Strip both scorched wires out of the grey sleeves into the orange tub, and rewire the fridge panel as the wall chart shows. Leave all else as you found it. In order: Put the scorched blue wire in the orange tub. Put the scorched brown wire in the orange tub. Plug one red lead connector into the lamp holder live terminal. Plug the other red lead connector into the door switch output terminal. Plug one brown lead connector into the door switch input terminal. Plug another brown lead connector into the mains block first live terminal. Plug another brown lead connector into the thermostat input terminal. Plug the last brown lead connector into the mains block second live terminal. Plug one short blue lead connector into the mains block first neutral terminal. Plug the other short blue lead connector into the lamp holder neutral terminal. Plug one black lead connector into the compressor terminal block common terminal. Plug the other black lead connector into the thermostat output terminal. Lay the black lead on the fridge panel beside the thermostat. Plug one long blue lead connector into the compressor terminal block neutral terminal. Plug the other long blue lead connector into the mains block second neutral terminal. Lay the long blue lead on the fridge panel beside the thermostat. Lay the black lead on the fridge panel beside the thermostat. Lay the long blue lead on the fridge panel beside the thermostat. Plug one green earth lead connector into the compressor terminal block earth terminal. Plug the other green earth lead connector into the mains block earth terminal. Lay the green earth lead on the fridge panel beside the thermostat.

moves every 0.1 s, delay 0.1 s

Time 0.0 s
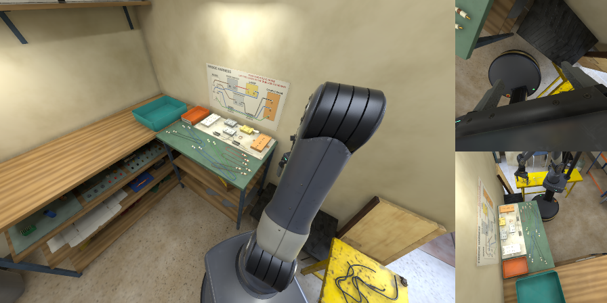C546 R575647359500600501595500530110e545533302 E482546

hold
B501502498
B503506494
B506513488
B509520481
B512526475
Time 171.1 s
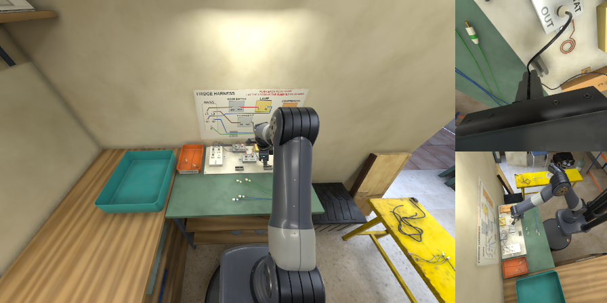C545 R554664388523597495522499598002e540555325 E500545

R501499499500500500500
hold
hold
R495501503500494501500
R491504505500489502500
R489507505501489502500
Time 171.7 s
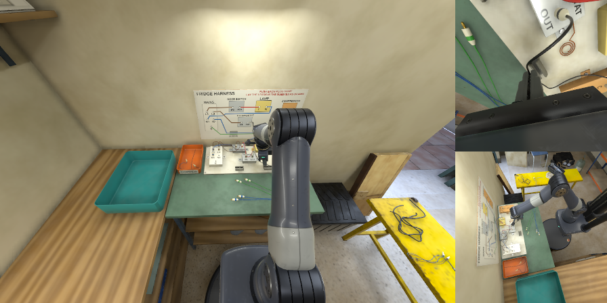C545 R553665389523597496518500598002e539555325 E500545

R490507503501491502500
R494504501500494502500
R499501500500498501500
hold
hold
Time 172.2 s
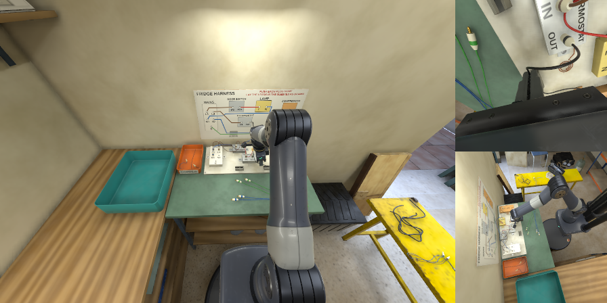C545 R549667391520598500505499600002e538556326 E500545

R500503499501500508500
R500508498501500515500
R501511498501500514500
R500512499500500509500
R500512498
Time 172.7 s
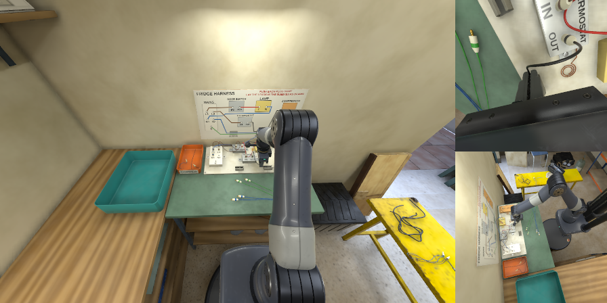C545 R549671391503600501505499600002e544558327 E500545

R500512498500500499500
R500507499
R500502499
hold
hold
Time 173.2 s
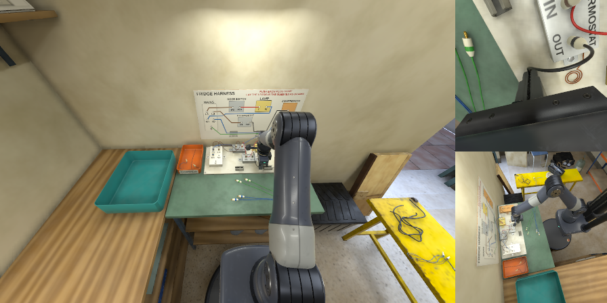C545 R549676391503600501505499600002e544559329 E500545

hold
hold
R501499503500504500500
R500499507500508500500
R500500508500509500500
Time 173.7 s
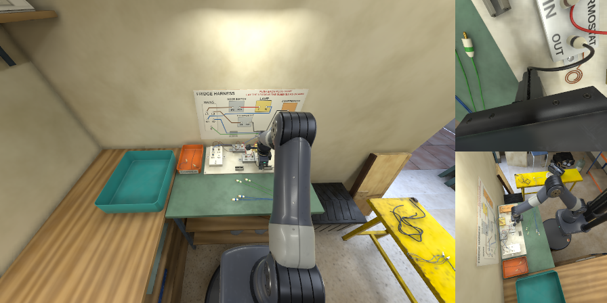C545 R549676392503600500509499600002e544560330 E500545

R500500507500508500510
R500499504500505500500
R500499501
hold
R500496499501501500516
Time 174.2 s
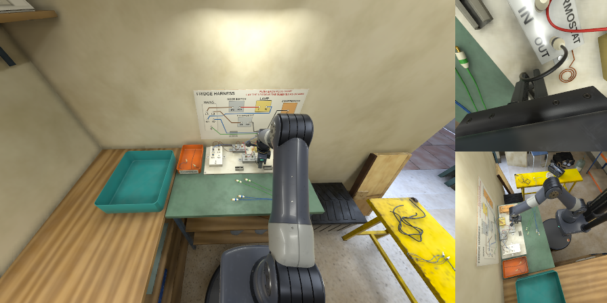C545 R549676395503600499519500598012e544562331 E500545

R499480497500504499500
R497465494499509497500
R496469491499517495500
R495483490498523494500
R493491488496525494500
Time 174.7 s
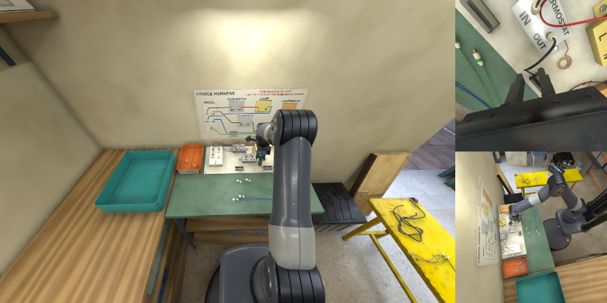C545 R548664392508600497538499592028e540555326 E500545

R492494487496525494500
R492496485495526494500
R492497485494526494500
R492499485494525495500
R491499485494525495500
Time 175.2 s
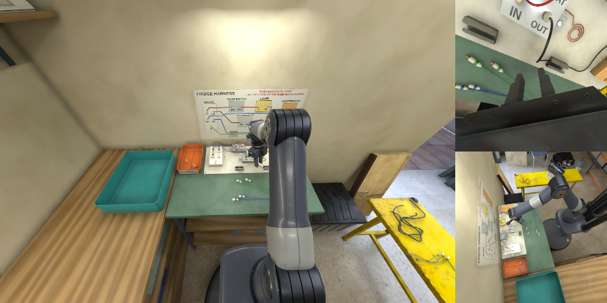C545 R543662385515597482577500564028e537556326 E500545

R491499485493526496500
R491499486493526497500
R492500485493526498500
R492499485493525498500
R492499484492526499500
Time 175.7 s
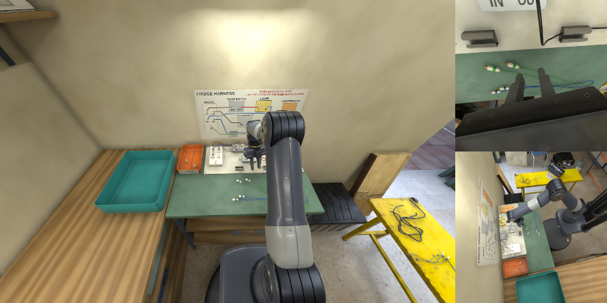C545 R538662377507593463598500519028e537560329 E500545

R492499484492525500500
R492500485492525501500
R491499485493526502500
R491499485493526503500
R491499485493526503500
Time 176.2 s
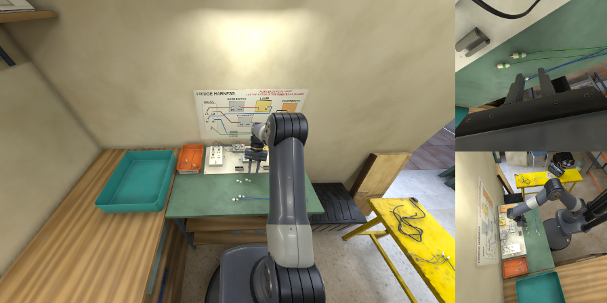C545 R533662369485586452596500470028e541560329 E500545

R492499485493526504500
R492499485493526504500
R491499485494525505500
R491499485495525506500
R492499485495526506500
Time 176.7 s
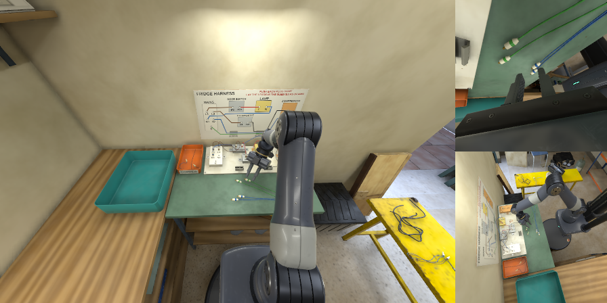C545 R528662361455578456570501429028e548557326 E500545

R492499485496525506500
R491499485496526507500
R491499485497526507500
R492500485498525507500
R492500485499526508500
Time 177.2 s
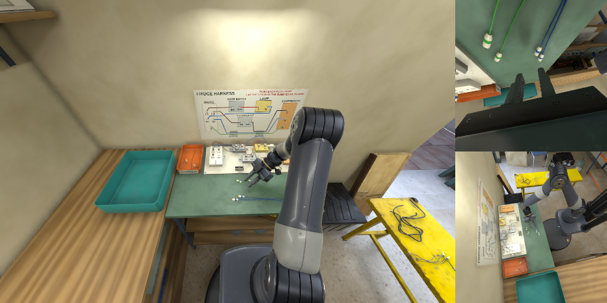C545 R523662354429568480527500404028e555551319 E500545

R492503486499525508500
R493507488500524507500
R495512491500517505500
R498515495500509503500
R499510498500504501500
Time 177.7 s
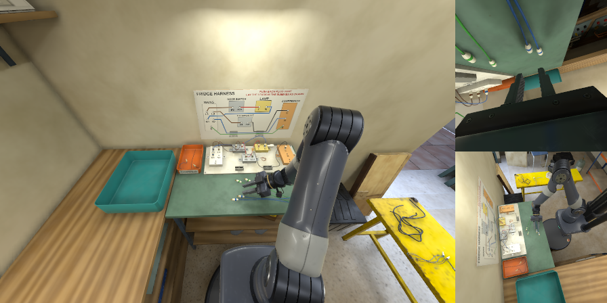C545 R520666348419558510487500401028e560552319 E500545

hold
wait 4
R500500500
hold
hold
hold
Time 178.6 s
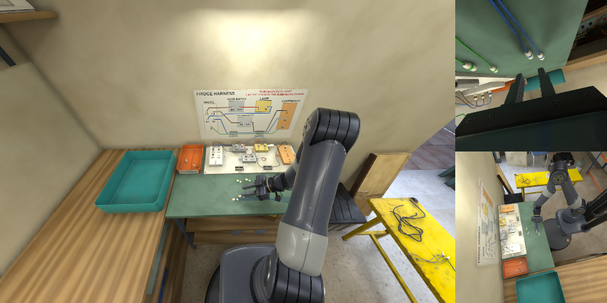C545 R519668348419558512485500401028e560553320 E500545

R497508498500499501494
R494516496500497501500
R495517496500497500500
R497513497
R498511498500499500500
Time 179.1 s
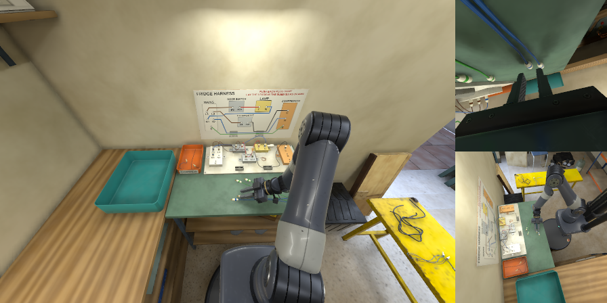C545 R517675346418557510488500401022e560558325 E500545

R499509499
R500505500
hold
hold
R501500500501500499478
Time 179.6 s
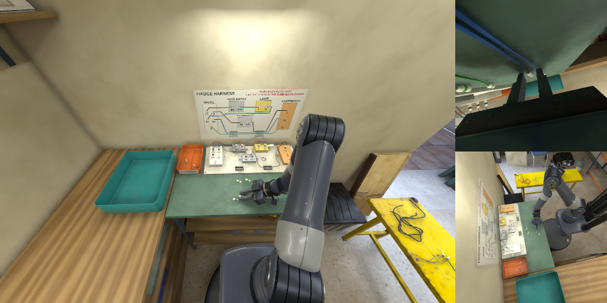C545 R517677346418557509489500401022e561561327 E500545

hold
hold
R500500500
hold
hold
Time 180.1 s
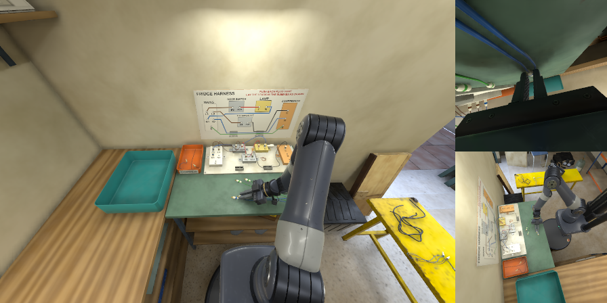C545 R517677346419557509489500401010e561561327 E500545

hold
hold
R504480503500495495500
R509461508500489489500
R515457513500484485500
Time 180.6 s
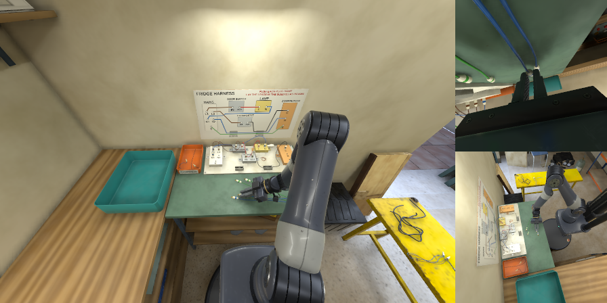C545 R519669348423564503497501400011e557552320 E500545

R521461518501481483500
R524464520502480483500
R524465521503480483500
R526469522505481483500
R529472524507481483500
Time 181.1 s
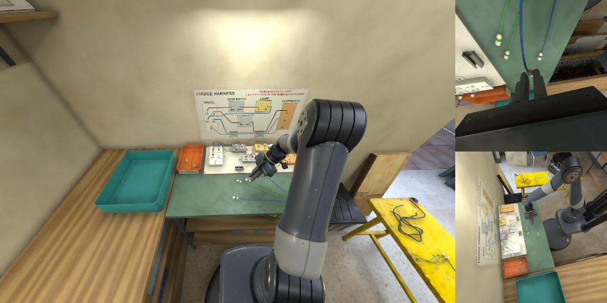C545 R532649359450585483534501406010e549541309 E500545

R532477526508480483500
R534483527509480484500
R536490527510481485500
R538493528511480485500
R537495528512480487500
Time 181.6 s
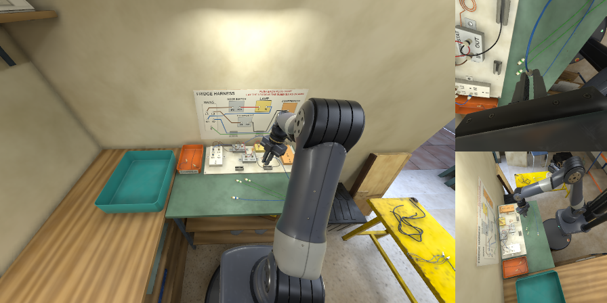C545 R551641374484598487566501425010e548541309 E500545

R538495528513481488500
R538499528515481488500
R538503528516480489500
R535510527516480491500
R534516527516480492500
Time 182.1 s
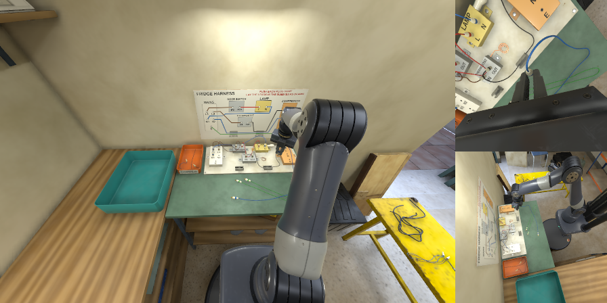C545 R571641390506599513589501455010e551543310 E500545

R532521526517481493500
R532525526518481495500
R531527526519480497500
R530527526519480498500
R527526524516484498500
